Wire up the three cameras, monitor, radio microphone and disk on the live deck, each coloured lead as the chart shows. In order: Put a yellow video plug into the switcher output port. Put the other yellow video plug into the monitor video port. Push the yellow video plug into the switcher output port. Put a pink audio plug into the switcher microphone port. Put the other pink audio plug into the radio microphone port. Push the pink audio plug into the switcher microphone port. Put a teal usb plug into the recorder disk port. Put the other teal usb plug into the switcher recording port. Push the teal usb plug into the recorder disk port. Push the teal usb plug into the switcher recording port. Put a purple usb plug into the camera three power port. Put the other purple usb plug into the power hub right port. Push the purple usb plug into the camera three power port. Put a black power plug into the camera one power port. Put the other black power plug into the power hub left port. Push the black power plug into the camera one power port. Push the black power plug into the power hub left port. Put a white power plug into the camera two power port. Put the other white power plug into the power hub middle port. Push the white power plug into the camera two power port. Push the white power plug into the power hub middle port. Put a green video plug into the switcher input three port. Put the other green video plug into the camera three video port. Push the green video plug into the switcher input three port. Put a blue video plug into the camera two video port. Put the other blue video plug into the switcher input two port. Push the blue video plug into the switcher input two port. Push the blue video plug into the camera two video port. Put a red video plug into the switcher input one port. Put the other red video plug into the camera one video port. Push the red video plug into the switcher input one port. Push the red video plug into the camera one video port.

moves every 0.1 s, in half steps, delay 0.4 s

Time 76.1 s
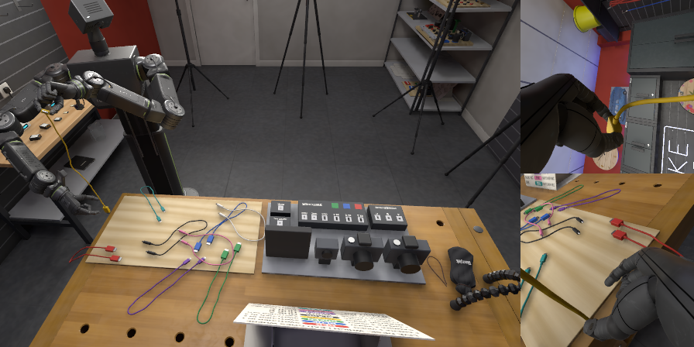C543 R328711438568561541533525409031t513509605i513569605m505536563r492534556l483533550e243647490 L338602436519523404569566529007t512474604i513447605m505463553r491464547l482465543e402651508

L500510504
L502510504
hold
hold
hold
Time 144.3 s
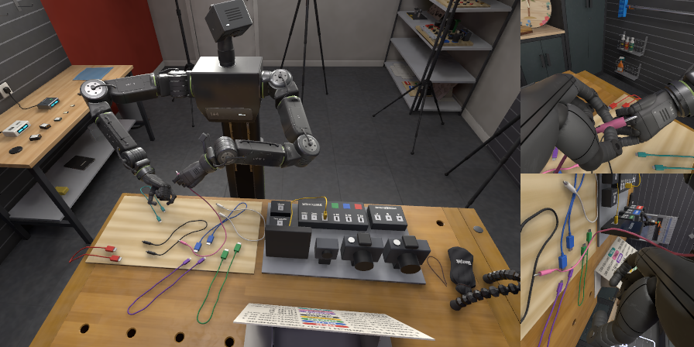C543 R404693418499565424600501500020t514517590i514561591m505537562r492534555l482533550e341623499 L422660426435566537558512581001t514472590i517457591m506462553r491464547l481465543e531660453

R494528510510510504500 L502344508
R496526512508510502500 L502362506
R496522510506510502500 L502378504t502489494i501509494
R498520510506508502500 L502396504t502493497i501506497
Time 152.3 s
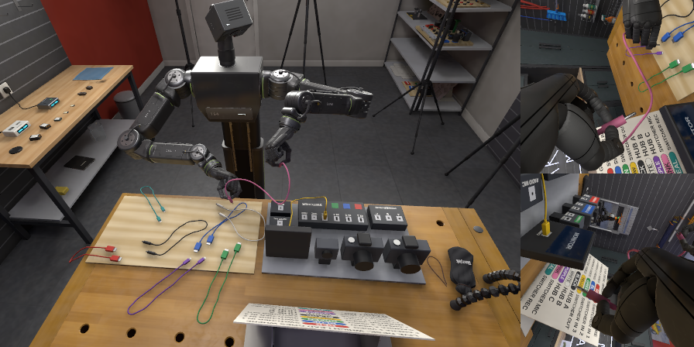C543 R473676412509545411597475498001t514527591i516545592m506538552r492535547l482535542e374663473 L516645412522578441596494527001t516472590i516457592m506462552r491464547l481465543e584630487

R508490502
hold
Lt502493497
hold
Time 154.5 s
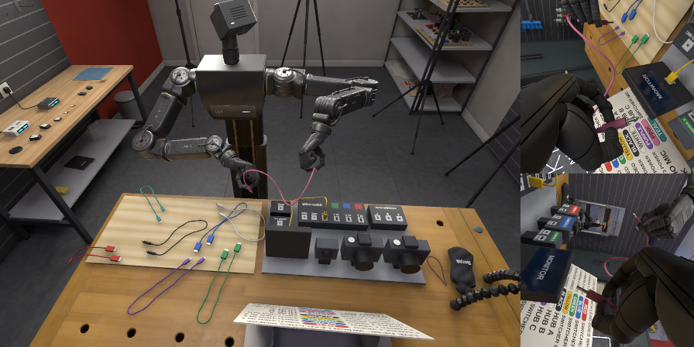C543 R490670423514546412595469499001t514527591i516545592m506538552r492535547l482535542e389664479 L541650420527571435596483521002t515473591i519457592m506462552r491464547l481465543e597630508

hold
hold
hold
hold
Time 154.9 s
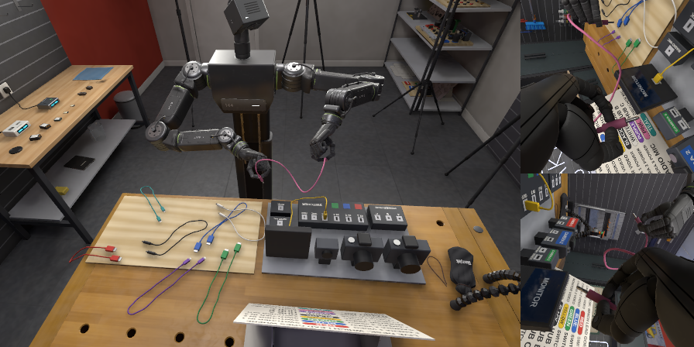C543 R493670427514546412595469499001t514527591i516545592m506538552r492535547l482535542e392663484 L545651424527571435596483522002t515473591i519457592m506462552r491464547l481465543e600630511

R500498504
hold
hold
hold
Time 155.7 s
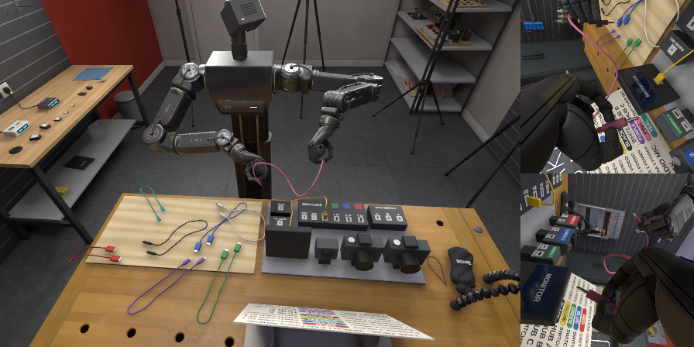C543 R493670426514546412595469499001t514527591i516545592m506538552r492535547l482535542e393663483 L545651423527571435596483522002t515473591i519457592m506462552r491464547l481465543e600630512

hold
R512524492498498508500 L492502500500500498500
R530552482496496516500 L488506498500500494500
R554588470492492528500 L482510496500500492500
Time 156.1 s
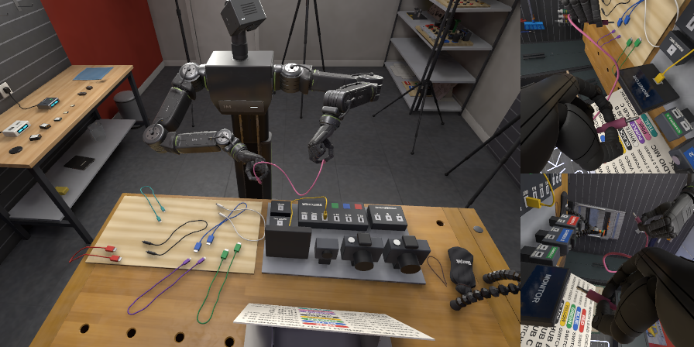C543 R493670426514546412595469499001t514527591i516545592m506538552r492535547l482535542e393663483 L545651424527571435596483522002t515473591i519457592m506462552r491464547l481465543e600630512

R568614461490490534500 L478514492500500490500
R576632457488490538500 L476514490500500490500
R572638459490490538500 L474516490500500490500
R556630470492492530500 L474514492500500490500
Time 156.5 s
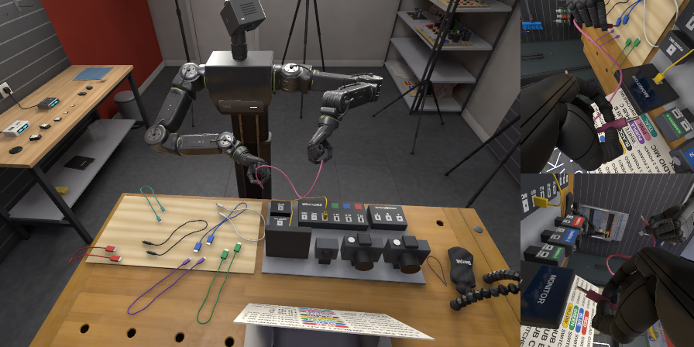C543 R496675425513545412596474500001t514527591i516545592m506538552r492535547l482535542e395664482 L544651423528571435596482522002t515473591i519457592m506462552r491464547l481465543e600630511

R536612484494494520500 L478512496500502492500
R518576496 L484506498500500494500
hold
L494498502500500498500
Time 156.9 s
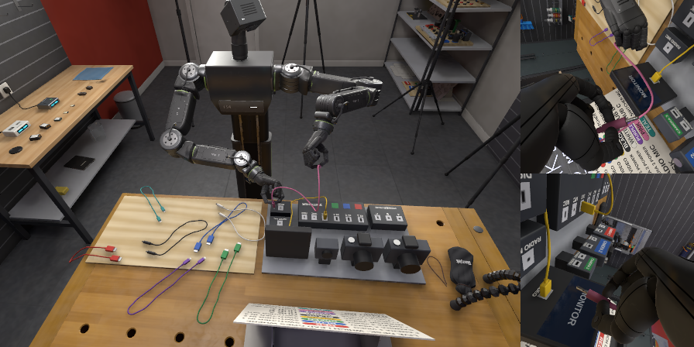C543 R509697417508542409600495507001t514528591i516545592m506538552r492535547l482535542e412668480 L541654421532569436595476522002t515473591i519457592m506462552r491464547l481465543e598632505

R498504502500500502500
hold
hold
hold
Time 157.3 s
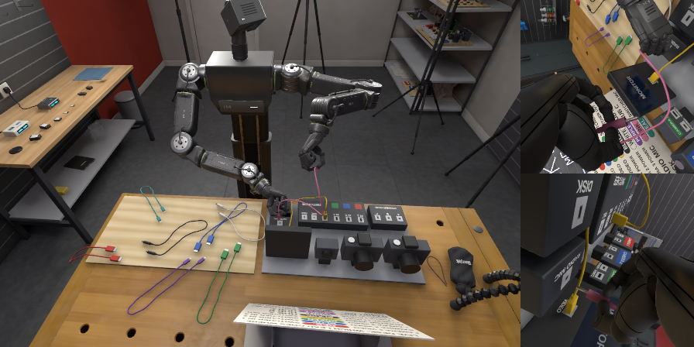C543 R511707416508541409600499508001t514527591i516545592m506538552r492535547l482535542e417672482 L539655420534569436594473521002t515473591i519457592m506462552r491464547l481465543e597632503

hold
R498498504498492498500
R498498504498482498500
R498498504496470498500
R498498504496460498500
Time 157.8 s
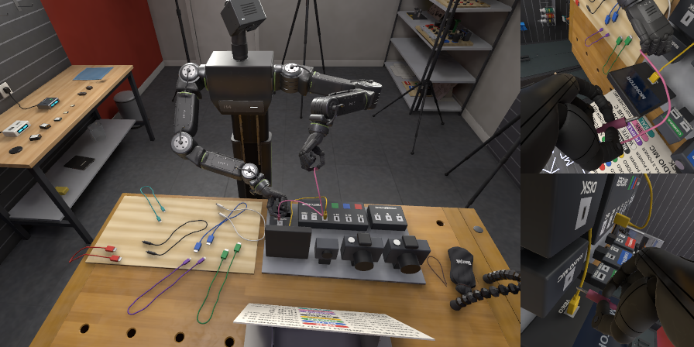C543 R511707416507541409600500508001t514527591i516545592m506538552r492535547l482535542e418672482 L539655420534569436594473521002t515473591i519457592m506462552r491464547l481465543e597632503

R496500504494454498500
R496500504494452498500
R498500506494450498500
R496498504494450498500
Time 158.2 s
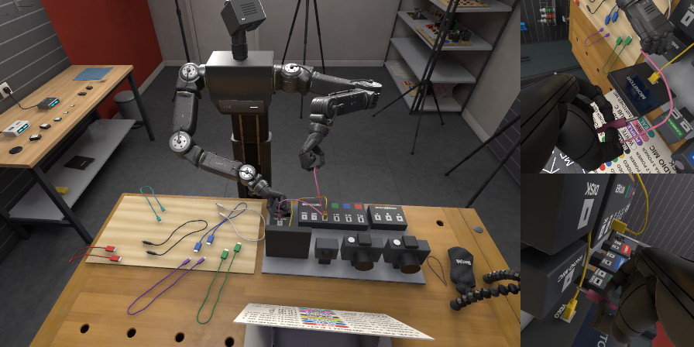C543 R512707416517539410598500518001t514527591i516545592m506538552r492535547l482535542e416671481 L539655420534569436594473521002t515473591i519457592m506462552r491464547l481465543e597632503

R496500504496450498500
R496500504496452498500
R498500504496458498500
R498498504496466498500
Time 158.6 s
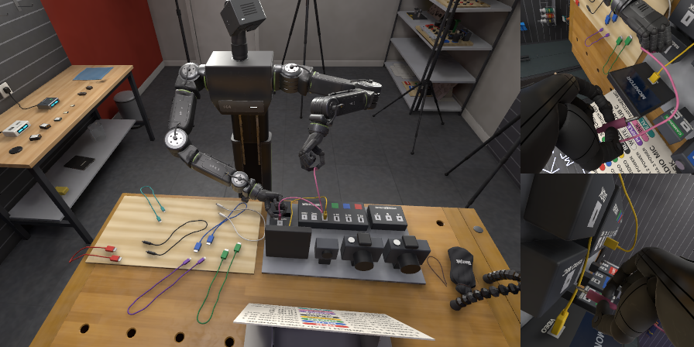C543 R512707417540536416590500543001t515527591i516545592m506538552r492535547l482535542e413666478 L539655420534569436594473521002t515473591i519457592m506462552r491464547l481465543e597632503

R498498504498478498500
hold
hold
R498498504500498500500
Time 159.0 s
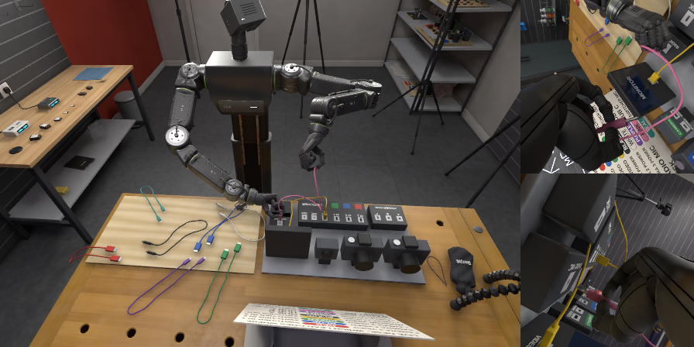C543 R513707417560533427577500564001t515528591i516545592m506538552r492535547l482535542e415661476 L539655420534569436594473521002t515473591i519457592m506462552r491464547l481465543e597632503

R498498502
hold
hold
hold
R496504504500500502500
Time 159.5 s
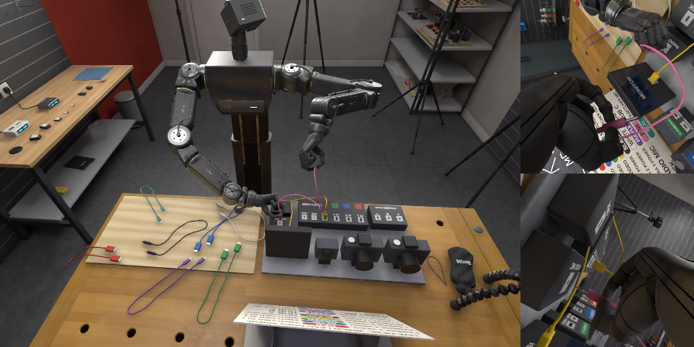C543 R513707418566533432572500569001t515528591i516545592m506538552r492535547l482535542e417661475 L539655420534569436594473521002t515473591i519457592m506462552r491464547l481465543e597632503

R494510504
R494512504
R496510504500500502500
R498508502
R498508502
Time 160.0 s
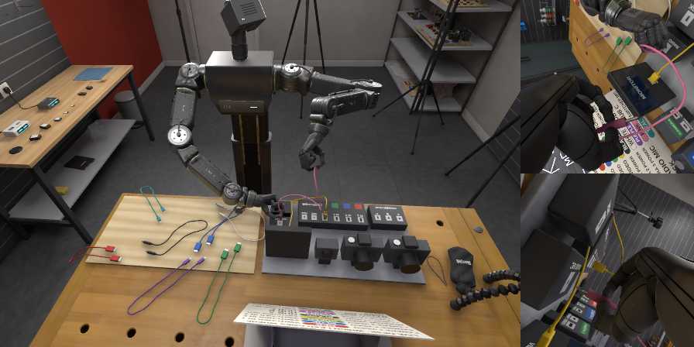C543 R513708417566533432572500570001t515528591i516545592m506538552r492535547l482535542e417661475 L539655420534569436594473521002t515473591i519457592m506462552r491464547l481465543e597632503

R498510502
R498512504
R498512502
R498514502
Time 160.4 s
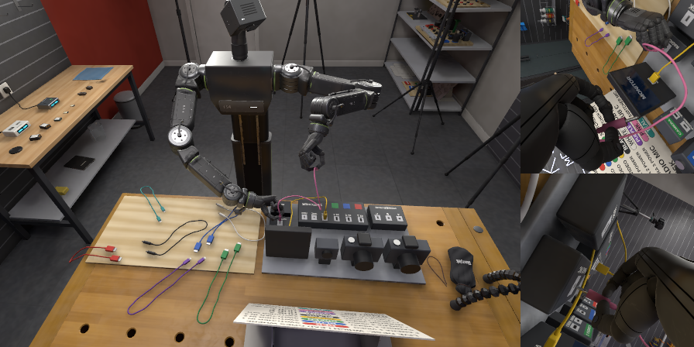C543 R512710418565534432572501570001t515528591i516545592m506538552r492535547l482535542e417661476 L539655420534569436594473521002t515473591i519457592m506462552r491464547l481465543e597632503

R498512502
hold
hold
hold
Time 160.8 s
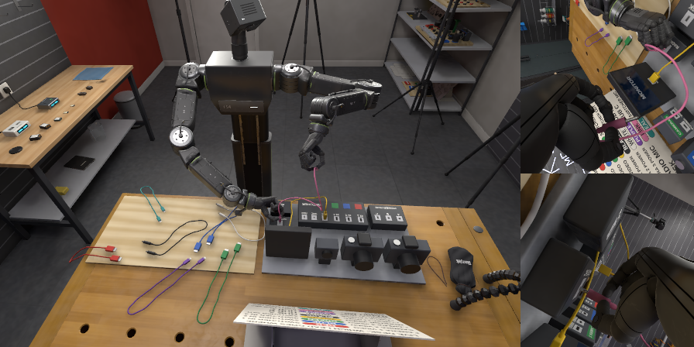C543 R512711418565534432572501570001t514528591i516545592m506538552r492535547l482535542e418662476 L539655420534569436594473521002t515473591i519457592m506462552r491464547l481465543e597632503

hold
hold
Ri503487492r499501500
Rt502511494i502490493m500500501r500500501l500500501
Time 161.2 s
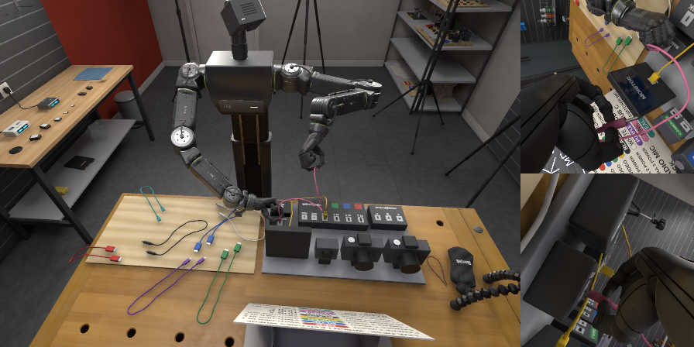C543 R512712417565534432572501570001t513528591i516545592m506538552r492535547l482535542e419663476 L539655420534569436594473521002t515473591i519457592m506462552r491464547l481465543e597632503

Rt502505497i501499497m500499505r500499503l501498502
R498500504t501498499i499508499m500497507r500498507l501498506
Rt501496500i498510500m500499507r500499504l501498506
Rt501495501i498509501m499500505r500500503
Rt500497501i499504500m499501503r500500502l500500502
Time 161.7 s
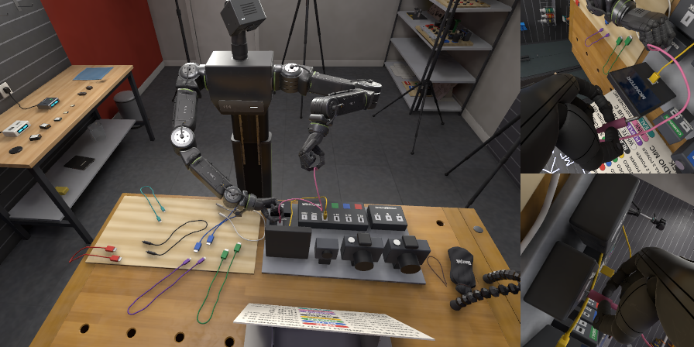C543 R512713417565534432572501570001t513528591i516545592m506538553r492536548l482535543e419663476 L539655420534569436594473521002t515473591i519457592m506462552r491464547l481465543e597632503

L498498504
Rr500500502l500500501
R498498502
hold
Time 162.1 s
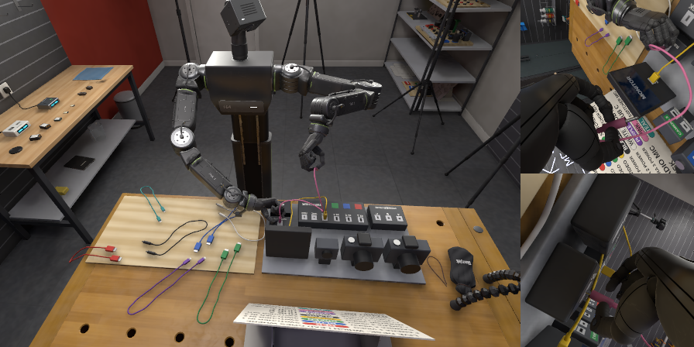C543 R512713418565534432572501570009t515524591i514555592m505536561r492534554l482533549e419663476 L539655420534569436594473521002t515473591i519457592m506462552r491464547l481465543e597632503

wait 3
R498492498506500506500
R498484494514500512500
R500474492522500518500
R500470496526502522500
R500476500522502518500
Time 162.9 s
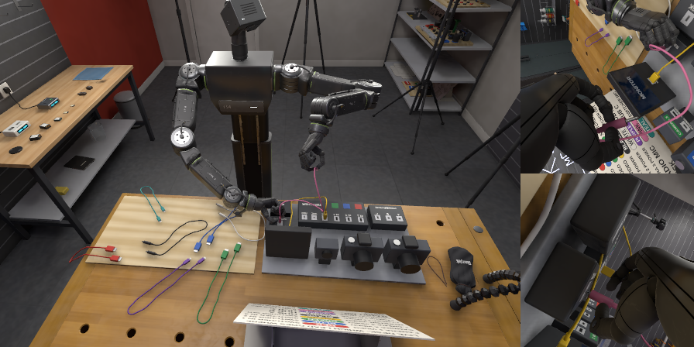C543 R512713418565534432572501570009t514524591i514555591m505536562r492534555l482533550e419663476 L539655420534569436594473521002t515473591i519457592m506462552r491464547l481465543e597632503

R498484502
hold
hold
hold
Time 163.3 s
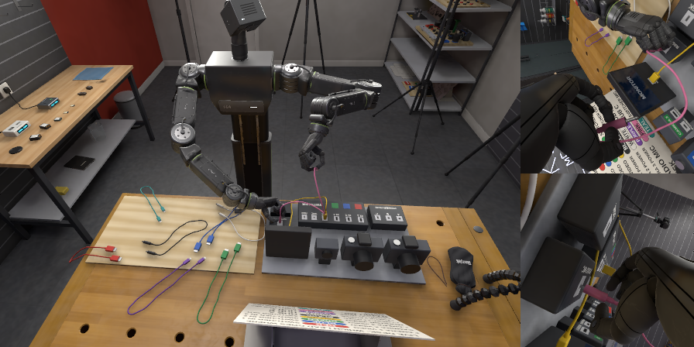C543 R513710416561547436572500569009t514524591i514555591m505536562r492534555l482533550e421653472 L539655420534569436594473521002t515473591i519457592m506462552r491464547l481465543e597632503

hold
hold
Rr500499500
hold
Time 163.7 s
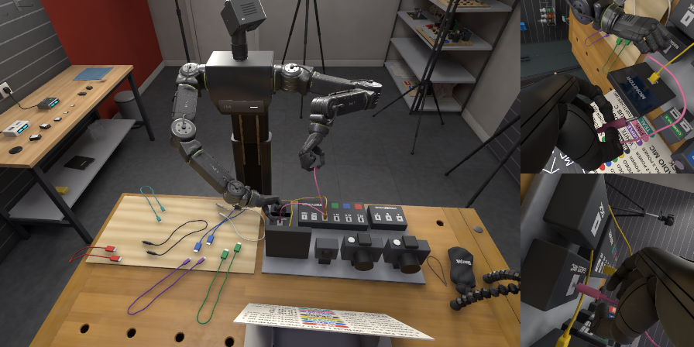C543 R512709416559552438572500569009t514524591i514555591m505536562r492534555l482533550e422651472 L539655420534569436594473521002t515473591i519457592m506462552r491464547l481465543e597632503

hold
hold
hold
R498498500t500503500i500497500r500501500
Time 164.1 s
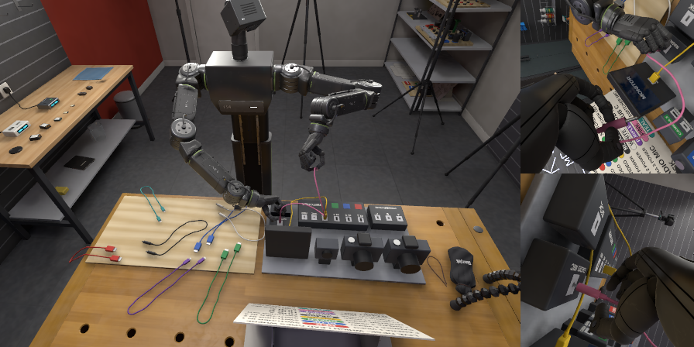C543 R513709416559552438572500569009t514524591i514555591m505536562r492534555l482533550e422651472 L539655420534569436594473521002t515473591i519457592m506462552r491464547l481465543e597632503

Rt500505500i500495500
hold
R498498500i500495500
Ri500495500
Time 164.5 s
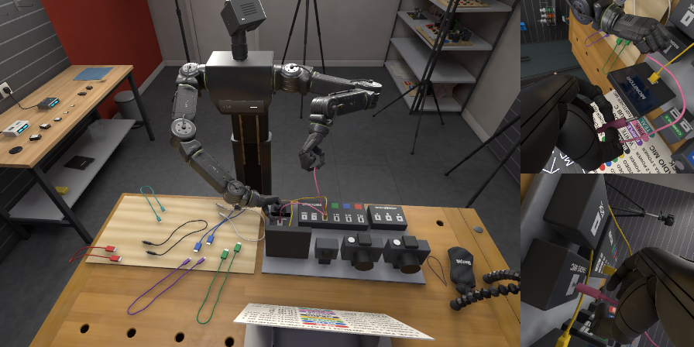C543 R513709416559552438572500569009t514524591i514555591m505536562r492533555l482533550e422651472 L539655420534569436594473521002t515473591i519457592m506462552r491464547l481465543e597632503

Rt500501500i500495500
Rt500503500i501495500
Rt500504500
Ri500500499
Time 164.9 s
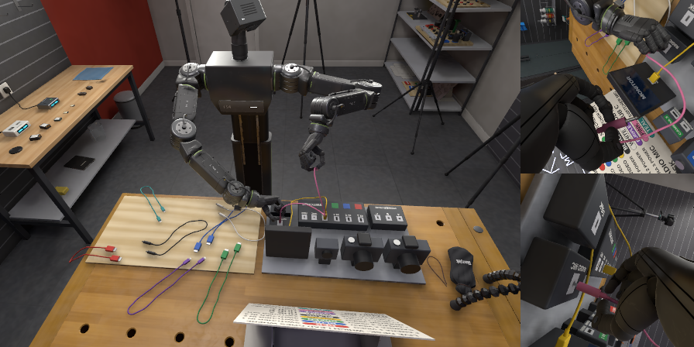C543 R513709416559552438572500569002t514529591i515550592m505536562r492534555l482533550e422651472 L539655420534569436594473521002t515473591i519457592m506462552r491464547l481465543e597632503

Rt500501498i500497498
Rt501504497i501493496m500500499r500500499l500500499
Rt501507496i502490495m500500497r500500497l500500498
Rt501509496i502490495l501500498
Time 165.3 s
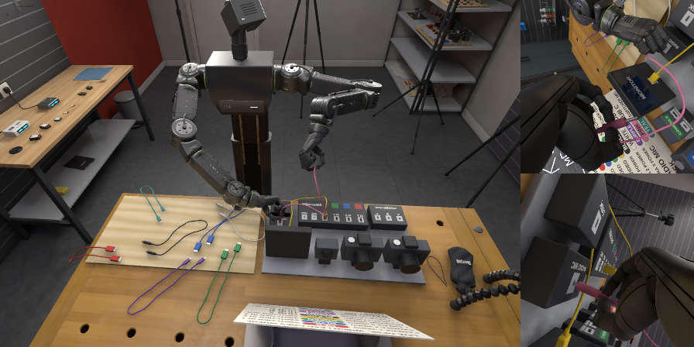C543 R513709416559552438572500569000t514531591i516546593m505536562r492534555l482533550e422651472 L539655420534569436594473521002t515473591i519457592m506462552r491464547l481465543e597632503

Rm500500497l501500498
Rm501500497r500500498l501500498
Rr500500498l500500498
Rm500500497r500500498l500500498
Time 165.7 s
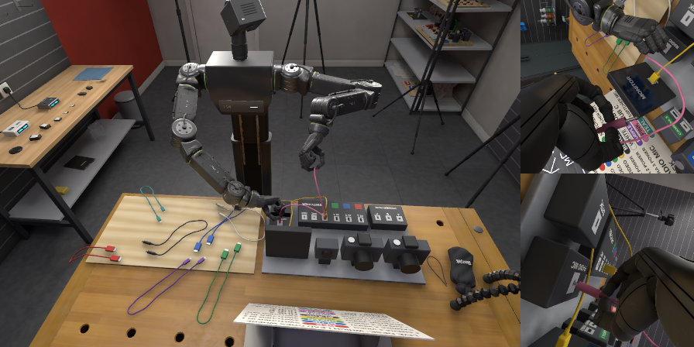C543 R513709416559552438572500569000t514531590i516545592m505536560r492534554l482533549e422651472 L539655420534569436594473521002t515473591i519457592m506462552r491464547l481465543e597632503

Rr500500498l500500498
hold
Rm500501498r500500498l500501498
hold
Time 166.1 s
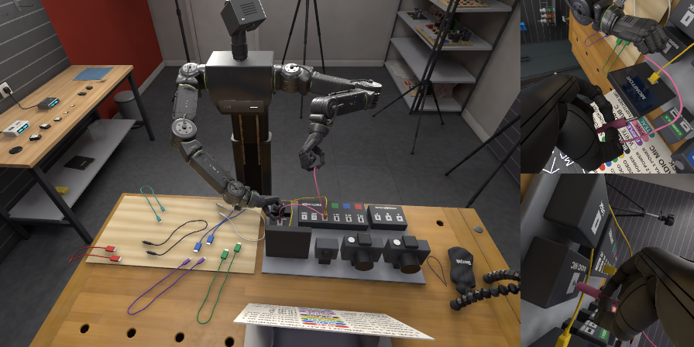C543 R513709416559552438572500569000t514532590i516545592m506536557r492534551l483533547e422651472 L539655420534569436594473521002t515473591i519457592m506462552r491464547l481465543e597632503

hold
R498500504m500501499r499501499l500501499
R498504502
R498508502
R498514502
R498518502r500501499
R500524500
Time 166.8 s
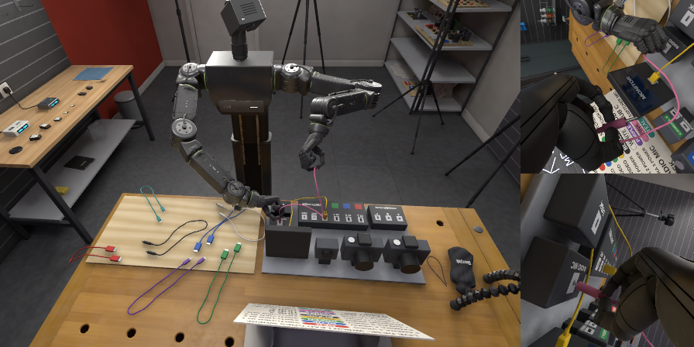C543 R513709416559552438572500569000t514532590i516545592m505538553r492534548l482534543e422651472 L539655420534569436594473521002t515473591i519457592m506462552r491464547l481465543e597632503

R498528500
R498528500
hold
hold
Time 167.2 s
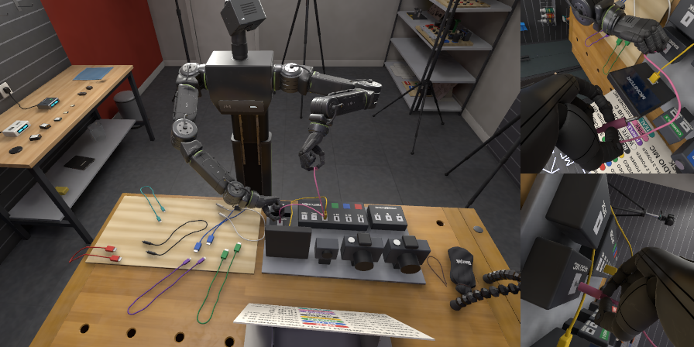C543 R513710416559551438572500569000t514532590i516545592m505538553r491535547l482535543e423653472 L539655421534569436594473521002t515473591i519457592m506462552r491464547l481465543e597632503

hold
hold
R496508500t502507497i502492496m500499501r500501500
R496496502t501501499i500499499m500499504r500499503l501499502
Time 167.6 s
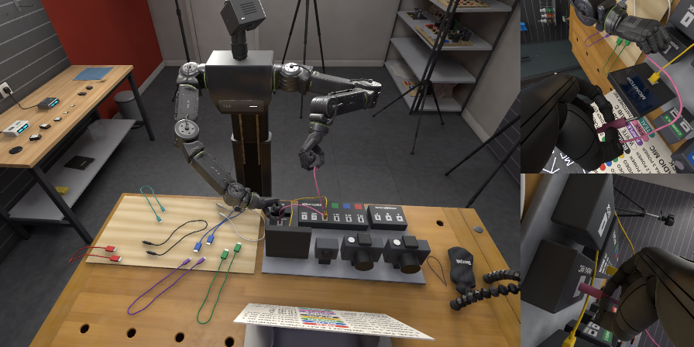C543 R513711416560551438572500569000t514532590i516545591m505538553r491535547l482535543e424654472 L539655421534569436594473521002t515473591i519457592m506462552r491464547l481465543e597632503

R494494502t501495500i499506500m500500505r500498507l500499504
Rt500493501i498509500m500499507r500499505l500499506
Rt500493501i498509500m500499506r500500503l500499505
Rt500496501i499505501r500500503
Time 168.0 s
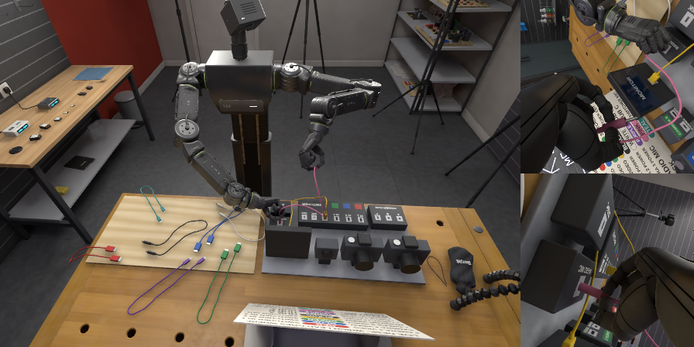C543 R513711416559552438572500569000t514532589i517545591m505537554r491536548l482534543e424653472 L539655421534569436594473521002t515473591i519457592m506462552r491464547l481465543e597633503

Ri499501500r500500503
Ri500499500r500500503
Rr500500503
Rr500500502
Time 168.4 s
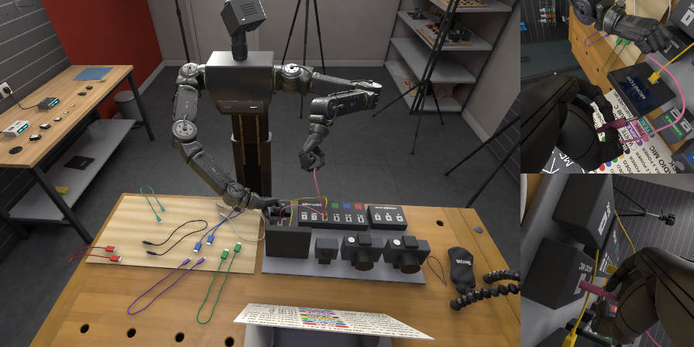C543 R512711416559552438572500569008t514525590i514555591m505536562r492534554l482533550e422652472 L539655420534569436594473521002t515473591i519457592m506462552r491464547l481465543e597632503

Rr500500501
hold
Rr500500499
hold
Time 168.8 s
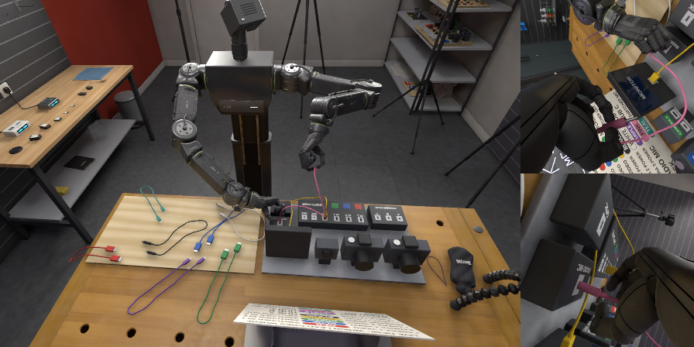C543 R512710416559552438572500569008t514524591i515555591m505536562r492534557l482533550e422652472 L539655420534569436594473521002t515473591i519457592m506462552r491464547l481465543e597632503

hold
Rr500500499
hold
hold
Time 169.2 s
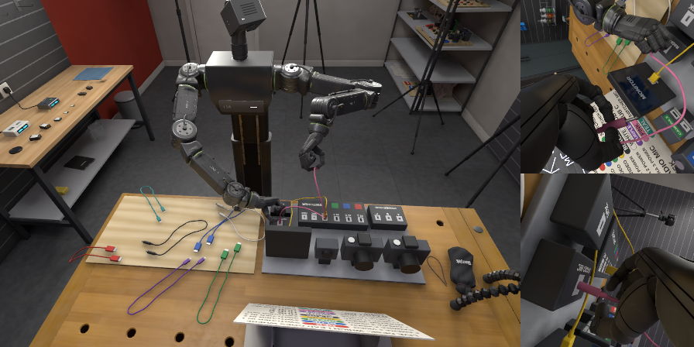C543 R512710416559552438572500569008t514524591i515555591m505536562r492534557l482533550e422652472 L539655420534569436594473521002t515473591i519457592m506462552r491464547l481465543e597632503

hold
R494492508 L502528504492494502500
R486484514 L506560504482486504500
R478474520 L512602506472478506500
R472466522502498498500 L514630508462472508500t503492496
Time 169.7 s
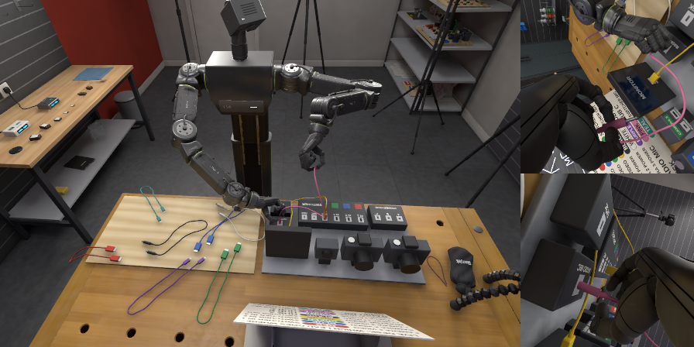C543 R512710416559552438572500569008t514524591i515555591m505536562r492534556l482533550e422652472 L539655420534569436594473521002t515473591i519457592m506462552r491464547l481465543e597632503

R464458516504496498500 L516650512456470508500t503491495i499507495m500500501
R460454510506496496500 L514660514454470510500t503489495i499508495
R458454498508494496500 L512662514456472510500t503489494i500509494
R460460488510494494500 L510658512458474510500t502488494
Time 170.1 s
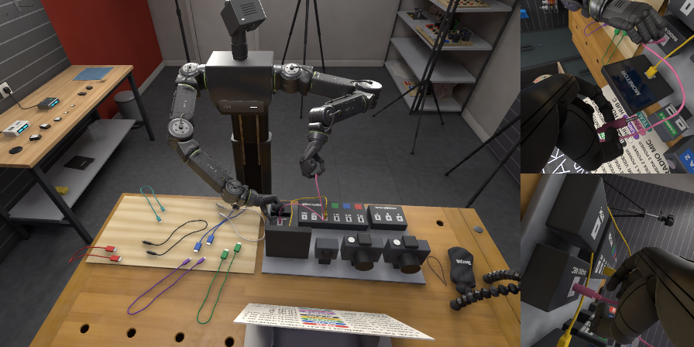C543 R510708418559552438572500569008t514524591i515555591m505536562r492534556l482533550e419651471 L541665420538563433592477531002t515473591i519457592m506462552r491464547l481465543e598634506

R466468482510494494500 L504642512468482508500t501487494i502510494
R472476480508494496500 L502618510478488504500e474572492
R482484486506496498500 L498576508
L498540506i502511493
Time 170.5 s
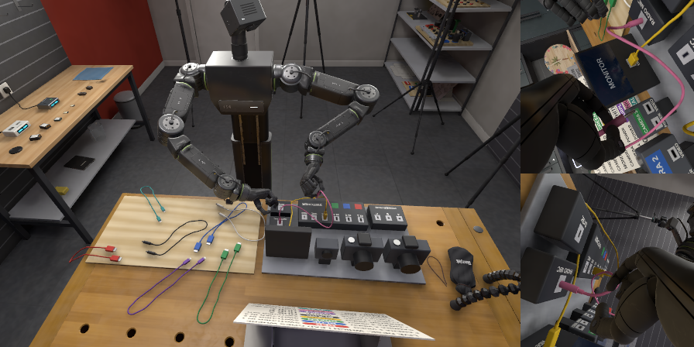C543 R504701418562553442571496571008t514524591i515555591m505536562r492534556l482533550e411645471 L545692421549547426585493552000t517472590i516457592m506462553r491464547l481465543e598646510

hold
Lt500491495i501508495
Lt500494497i501505497m500500499
Li500506496
